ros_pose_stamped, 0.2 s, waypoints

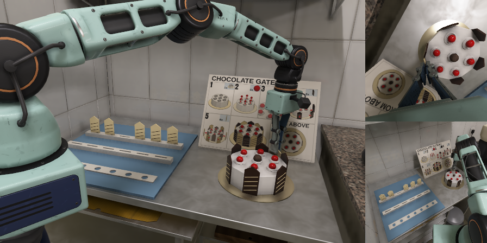R 715 -54 895, -1 2 -100, -100 6 1, 3. Base. Camera -16 -477 1251, 60 73 -33, 78 -63 2
pose: {position: {x: 0.7148, y: -0.0537, z: 0.8947}, orientation: {x: -0.684, y: 0.729, z: 0.008, w: 0.003}}
gripper: {position: 0.0026}
base: {forward: 0.0000, left: 0.0000, turn_left: 0.000}

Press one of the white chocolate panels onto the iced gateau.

pose: {position: {x: 0.7127, y: -0.0539, z: 0.8945}, orientation: {x: -0.684, y: 0.729, z: 0.010, w: 0.001}}
gripper: {position: 0.0000}
base: {forward: -0.0001, left: -0.0001, turn_left: 0.000}
